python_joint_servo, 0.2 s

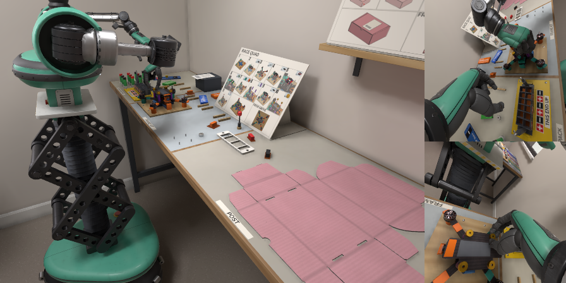R joints 84 -3 -89 66 116 -89 -94, 359 136 93, 0 0 -100, -95 32 0, 8, tips 15 34 124, 23 59 125, 7 56 124, -10 40 63, -21 39 57. L joints 71 102 -67 118 117 -58 -41, 384 354 185, 0 0 -100, -64 77 -1, 21, tips 15 -22 125, 16 -72 125, 6 -44 75, -10 -40 66, -21 -39 60. Torso joints 293. Base. Camera 2 -1163 494, 40 79 -47, 89 -46 -1
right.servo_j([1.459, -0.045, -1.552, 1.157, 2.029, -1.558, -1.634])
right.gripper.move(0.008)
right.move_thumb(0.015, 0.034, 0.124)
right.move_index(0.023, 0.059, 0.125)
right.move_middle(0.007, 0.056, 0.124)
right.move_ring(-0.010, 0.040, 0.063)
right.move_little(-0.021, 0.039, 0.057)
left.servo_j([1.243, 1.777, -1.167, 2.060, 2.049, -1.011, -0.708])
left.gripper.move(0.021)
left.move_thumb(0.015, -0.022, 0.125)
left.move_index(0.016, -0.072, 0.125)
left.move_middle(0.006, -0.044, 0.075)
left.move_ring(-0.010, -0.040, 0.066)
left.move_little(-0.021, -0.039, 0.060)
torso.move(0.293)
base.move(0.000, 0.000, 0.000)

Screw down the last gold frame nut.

right.servo_j([1.457, 0.142, -1.563, 1.418, 1.975, -1.243, -1.201])
right.gripper.move(0.000)
right.move_thumb(0.016, 0.043, 0.121)
right.move_index(0.022, 0.054, 0.124)
right.move_middle(0.006, 0.052, 0.122)
right.move_ring(-0.010, 0.040, 0.060)
right.move_little(-0.020, 0.039, 0.055)
left.servo_j([1.243, 1.778, -1.168, 2.060, 2.049, -1.010, -0.709])
left.move_thumb(0.016, -0.022, 0.125)
left.move_index(0.015, -0.071, 0.125)
left.move_middle(0.005, -0.044, 0.075)
left.move_ring(-0.010, -0.040, 0.067)
